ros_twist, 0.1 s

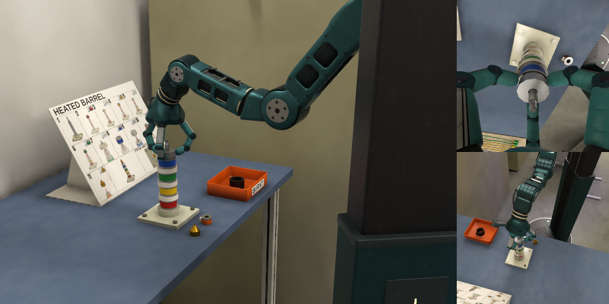R 393 424 170, 0 0 -100, -71 -70 0, 44, tips 0 -30 136, 26 15 136, -26 15 137. Base. Camera -1011 436 652, 94 -11 -32, -12 -99 0

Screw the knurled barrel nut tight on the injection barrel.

twist: {linear: {x: 0.000, y: 0.000, z: 0.000}, angular: {x: 0.00, y: -0.01, z: -0.11}}
gripper: {position: 0.037}
thumb: {thumb_x: 0.000, thumb_y: 0.035, thumb_z: 0.000}
index: {index_x: -0.022, index_y: -0.008, index_z: 0.000}
middle: {middle_x: 0.033, middle_y: -0.022, middle_z: -0.009}
cmd_vel: {linear: {x: 0.000, y: 0.000}, angular: {z: 0.00}}
